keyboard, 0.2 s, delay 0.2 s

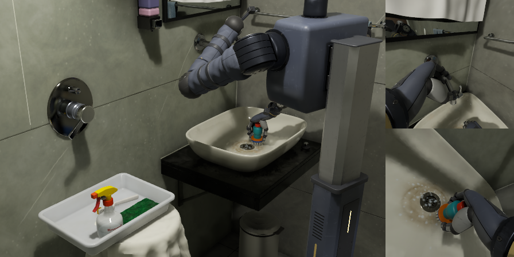R 298 848 1975, 0 100 0, -79 0 62, 50, tips 15 14 124, 21 80 125, 4 79 125, -13 73 122, -27 75 109. L 181 410 1955, 39 74 55, 59 26 -77, 20, tips 15 -23 124, 16 -72 126, 6 -43 74, -10 -40 66, -22 -39 59. Base. Camera 1622, 0 38 93, 100 0 0

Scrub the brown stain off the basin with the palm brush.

R> x15 L> x1
